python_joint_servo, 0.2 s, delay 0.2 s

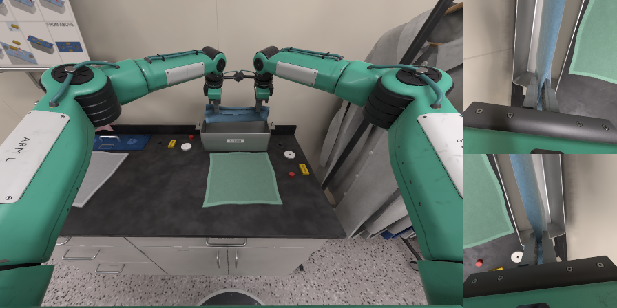R joints 108 16 -105 58 100 -78 -50, 805 -124 229, 28 0 -96, 96 0 28, 8. L joints 108 9 -106 53 101 -79 -48, 802 62 228, 28 1 -96, -96 1 -28, 8. Torso joints 590. Base. Head 0 41. Camera 142 -2 538, 75 0 -66, 0 -100 0
right.servo_j([1.892, 0.281, -1.839, 1.005, 1.737, -1.367, -0.866])
right.gripper.move(0.008)
left.servo_j([1.889, 0.160, -1.848, 0.931, 1.755, -1.378, -0.831])
left.gripper.move(0.008)
torso.move(0.590)
base.move(0.000, 0.000, 0.000)
head.move(-0.003, 0.719)

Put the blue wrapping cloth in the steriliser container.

right.servo_j([1.834, 0.214, -1.862, 0.849, 1.705, -1.265, -0.940])
right.gripper.move(0.004)
left.servo_j([1.818, 0.087, -1.851, 0.750, 1.704, -1.294, -0.918])
left.gripper.move(0.007)
